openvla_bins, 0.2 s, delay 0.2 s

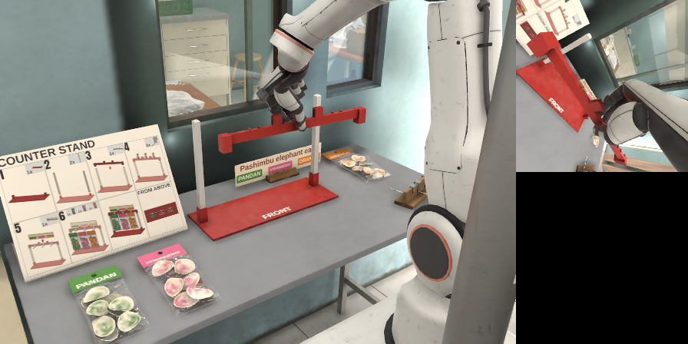R 96 -121 1200, 43 66 62, -55 -35 76, 5, tips 21 53 176, 33 79 178, 9 78 178, -14 61 79, -31 60 72. Base. Camera 722, -1 -90 -43

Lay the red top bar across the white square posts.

113 110 146 128 130 129 0 128 128 128 128 128 128 128 128 128 128 128 128 128 128 128 128 128 128
